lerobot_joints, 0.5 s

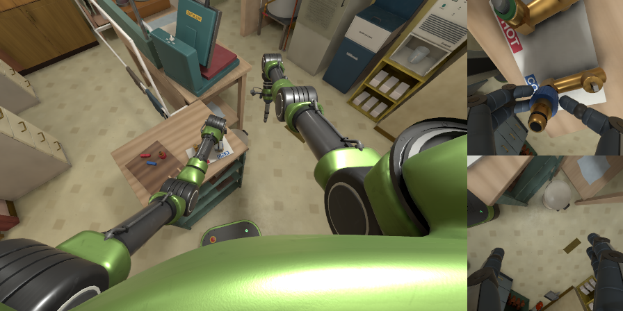R joints 10 57 21 1 -112 2, 689 -328 166, 10 -2 -100, 97 -21 10, 126, tips 0 -75 146, 12 74 147, -12 74 147. L joints -30 27 58 -9 -58 -160, 575 -53 55, -20 5 -98, 95 -22 -21, 35, tips 0 28 129, 12 -24 131, -12 -24 130. Torso joints 795. Base. Camera 97 -16 919, 42 -10 -90, -23 -97 0
{"right_j1.pos": 10.1, "right_j2.pos": 57.0, "right_j3.pos": 21.3, "right_j4.pos": 1.3, "right_j5.pos": -112.5, "right_j6.pos": 1.8, "right_grip.pos": 100, "right_thumb_x.pos": 0.0, "right_thumb_y.pos": -74.8, "right_thumb_z.pos": 145.6, "right_index_x.pos": 11.5, "right_index_y.pos": 73.6, "right_index_z.pos": 146.7, "right_middle_x.pos": -11.5, "right_middle_y.pos": 73.6, "right_middle_z.pos": 146.7, "left_j1.pos": -29.8, "left_j2.pos": 26.8, "left_j3.pos": 57.7, "left_j4.pos": -9.5, "left_j5.pos": -57.8, "left_j6.pos": -160.4, "left_grip.pos": 28, "left_thumb_x.pos": 0.0, "left_thumb_y.pos": 28.0, "left_thumb_z.pos": 128.5, "left_index_x.pos": 11.5, "left_index_y.pos": -23.9, "left_index_z.pos": 130.5, "left_middle_x.pos": -11.5, "left_middle_y.pos": -24.2, "left_middle_z.pos": 130.4, "t1.pos": 795.1, "forward.pos": 0.0, "left.pos": 0.0, "turn_left.pos": 0.0}

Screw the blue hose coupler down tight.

{"right_j1.pos": 10.2, "right_j2.pos": 56.9, "right_j3.pos": 21.4, "right_j4.pos": 1.3, "right_j5.pos": -112.5, "right_j6.pos": 1.8, "right_grip.pos": 100, "right_thumb_x.pos": 0.0, "right_thumb_y.pos": -74.8, "right_thumb_z.pos": 145.6, "right_index_x.pos": 11.5, "right_index_y.pos": 73.6, "right_index_z.pos": 146.8, "right_middle_x.pos": -11.5, "right_middle_y.pos": 73.6, "right_middle_z.pos": 146.8, "left_j1.pos": -31.2, "left_j2.pos": 29.6, "left_j3.pos": 53.7, "left_j4.pos": -26.5, "left_j5.pos": -73.0, "left_j6.pos": -107.8, "left_grip.pos": 28, "left_thumb_x.pos": 0.0, "left_thumb_y.pos": 26.6, "left_thumb_z.pos": 128.5, "left_index_x.pos": 11.5, "left_index_y.pos": -26.9, "left_index_z.pos": 130.5, "left_middle_x.pos": -11.5, "left_middle_y.pos": -26.2, "left_middle_z.pos": 130.4, "t1.pos": 795.1, "forward.pos": 0.0, "left.pos": -0.1, "turn_left.pos": 0.0}
